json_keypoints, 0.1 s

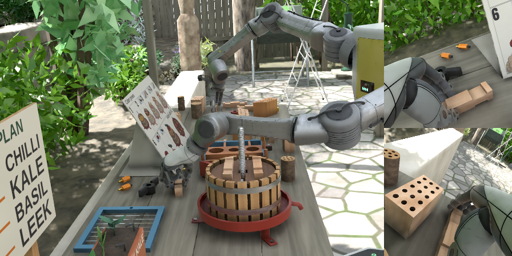R 321 -866 24, 14 -9 -99, -51 -86 1, 104, tips 8 -17 130, 25 114 134, 7 116 132, -13 123 128. L 806 -108 27, -11 -25 -96, -92 39 0, 16, tips 16 -35 134, 25 -67 135, 6 -67 135, -11 -47 60. Base. Camera 1258 1135 602, -36 -88 -29, -91 40 -7
{"right": {"points": [303.7, -854.9, 141.7, 352.3, -812.7, 23.0, 289.7, -919.5, 24.0], "thumb": [8.0, -16.7, 129.6], "index": [25.5, 113.6, 133.8], "middle": [6.5, 116.4, 131.6], "ring": [-12.6, 123.1, 128.2]}, "left": {"points": [818.9, -77.4, 142.1, 789.4, -100.7, 26.7, 823.0, -114.8, 26.7], "thumb": [15.9, -34.5, 134.2], "index": [25.4, -67.1, 135.4], "middle": [6.1, -67.2, 135.4], "ring": [-10.9, -46.7, 60.3]}, "base": [0.0, 0.0, 0.000]}

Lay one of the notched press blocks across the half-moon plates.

{"right": {"points": [303.3, -855.1, 141.0, 351.2, -814.4, 22.6, 290.7, -917.4, 23.0], "thumb": [9.0, -11.7, 131.5], "index": [24.3, 110.5, 134.7], "middle": [6.7, 110.2, 132.4], "ring": [-12.6, 123.3, 128.1]}, "left": {"points": [818.8, -77.3, 142.4, 796.3, -103.7, 27.0, 816.0, -111.9, 27.0], "thumb": [16.9, -57.5, 126.2], "index": [23.9, -56.0, 131.5], "middle": [5.7, -56.3, 131.1], "ring": [-10.8, -46.7, 60.3]}, "base": [0.0, 0.1, 0.000]}
